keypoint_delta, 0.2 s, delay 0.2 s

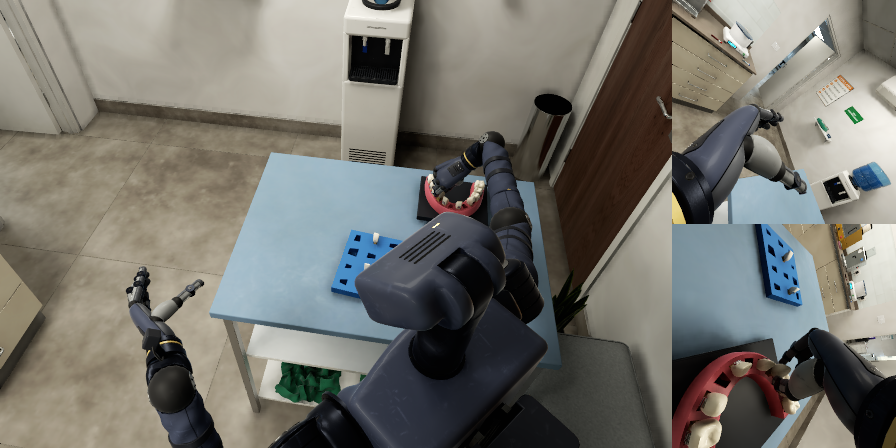R 335 1063 1072, -12 94 32, -88 5 -47, 9, tips 15 29 124, 16 62 126, 6 45 63, -10 42 56, -22 41 51. L -313 769 535, 25 5 97, 97 -5 -25, 96, tips 15 12 123, 21 -106 124, 4 -106 125, -13 -107 122, -28 -104 102. Base. Camera 1997, 1 75 66, 100 -1 0

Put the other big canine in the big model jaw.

R500514500492501496508500505t502517495i502482494m500500500r500500500l500500500 L500500500 B500500500
